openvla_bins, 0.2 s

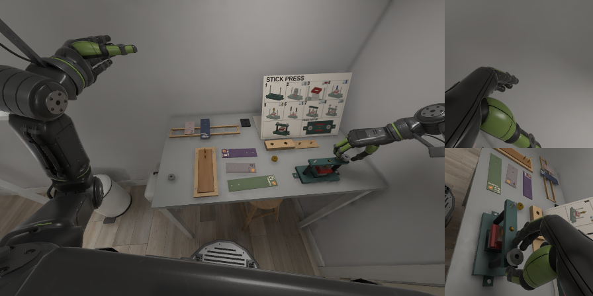R 466 33 557, 1 63 78, -95 -23 19, 35, tips 16 22 124, 24 72 125, 6 72 125, -10 40 66, -22 39 59. L -252 -249 359, 61 -58 54, 79 45 -42, 96, tips 15 12 123, 21 -106 124, 4 -106 125, -13 -107 122, -28 -104 102. Base. Camera 577, 0 -63 -77

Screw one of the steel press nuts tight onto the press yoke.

129 128 128 127 74 60 94 128 128 128 128 128 128 128 128 128 128 128 128 128 128 128 128 128 128 128 128 128 255 128 128 128 128 128 128 128 128 128 128 128 128 128 128 128 128 128 128
